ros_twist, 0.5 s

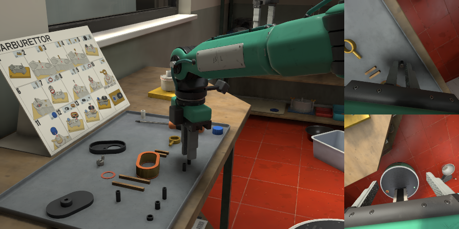R 487 -116 259, 0 0 -100, 0 -100 0, 110. L 358 542 36, 0 1 -100, -88 48 0, 17. Base. Camera -62 1171 404, 56 -75 -34, -80 -60 1

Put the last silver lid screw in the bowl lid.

right_twist: {linear: {x: 0.000, y: 0.000, z: 0.000}, angular: {x: 0.00, y: 0.00, z: 0.00}}
right_gripper: {position: 0.110}
left_twist: {linear: {x: 0.000, y: 0.000, z: -0.001}, angular: {x: 0.00, y: 0.00, z: 0.00}}
left_gripper: {position: 0.000}
cmd_vel: {linear: {x: 0.000, y: 0.000}, angular: {z: 0.000}}
